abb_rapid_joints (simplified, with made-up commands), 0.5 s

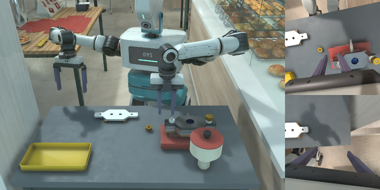R joints 146 80 -121 127 -73 98 -138, 343 -340 94, 14 1 -99, 8 -100 0, 128. L joints 128 37 -110 99 -60 89 71, 440 168 119, 0 -1 -100, -24 97 -1, 42. Torso joints 193. Base. Camera 1384 386 788, -81 -27 -52, -31 95 -3
T_ROB_R: MoveAbsJ [145.8,80.0,-120.7,127.1,-73.4,98.2,-138.1], v10, fine, tool0;
T_ROB_R: g_MoveTo 128.0;
T_ROB_L: MoveAbsJ [127.6,36.6,-110.4,98.8,-60.3,89.0,70.5], v10, fine, tool0;
T_ROB_L: g_MoveTo 42.0;
Set_torso [192.8];
Set_base [0.0,0.0,0.0];

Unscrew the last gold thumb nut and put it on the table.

T_ROB_R: MoveAbsJ [145.9,79.9,-120.7,127.1,-73.3,98.3,-138.1], v10, fine, tool0;
T_ROB_L: MoveAbsJ [131.8,48.9,-109.3,95.2,-62.3,100.7,37.7], v300, fine, tool0;
Set_base [-0.1,-0.1,0.0];
